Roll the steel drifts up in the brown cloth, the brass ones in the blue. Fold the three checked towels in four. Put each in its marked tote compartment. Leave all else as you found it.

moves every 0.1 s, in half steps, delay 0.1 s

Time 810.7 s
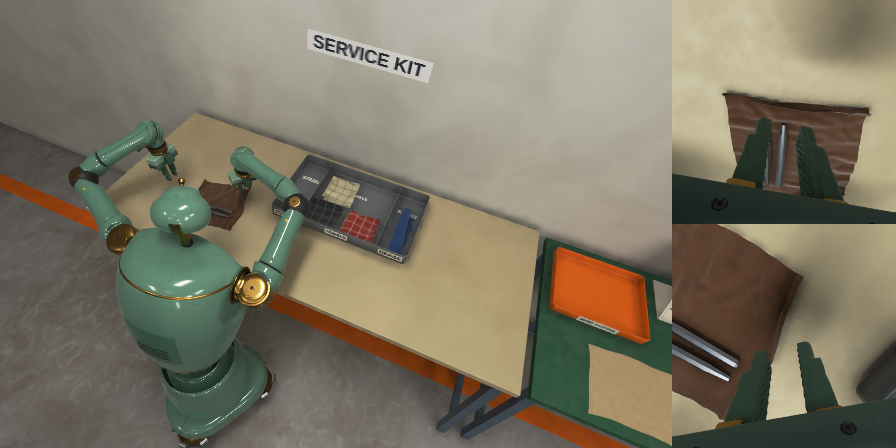C552 R427796528489597522590500544025e484751466 L354787529513599494542500591023e290761497

R540500504500534498500
R538500504500534498500
R538500502500532500500
R540500502502532500500
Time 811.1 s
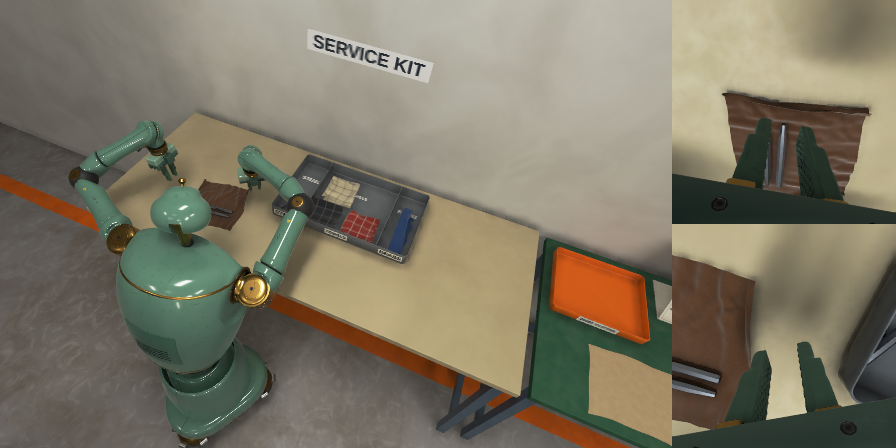C552 R436796529495597523598500520025e487748463 L354787529513599494542500591023e290761497

R540502504500534498500
R540500504500534498500
R540500502500534500500
R540500502500532500500
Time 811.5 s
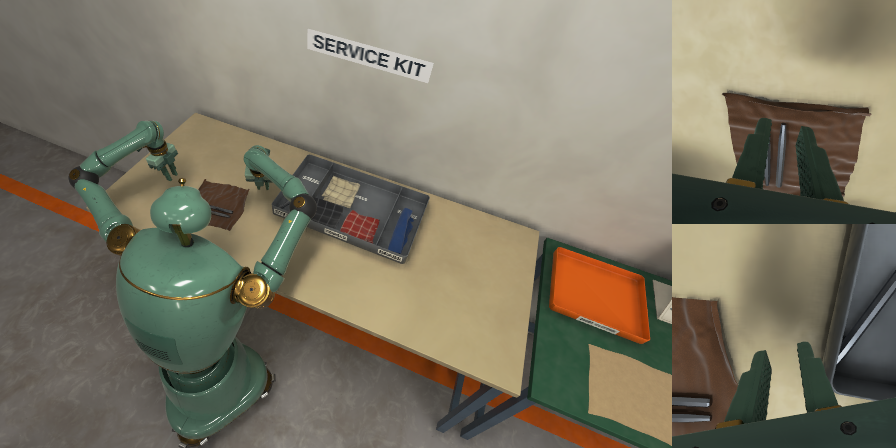C552 R445797530501597524600500495025e489746461 L354787529513599494542500591023e290761497

R540500502500532498500e501488492
R538500502500534498500e499484492
R538500502500534500500
R540502504502534500500
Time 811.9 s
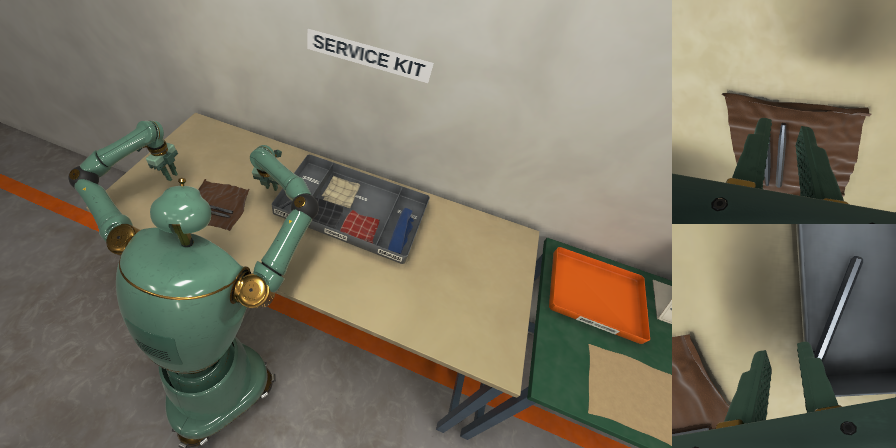C552 R454797531507597523595500470025e490744459 L354787529513599494542500591023e290761497

R540502502500532498500
R540500502500532498500
R540498502500534500500
R540500500500534500500
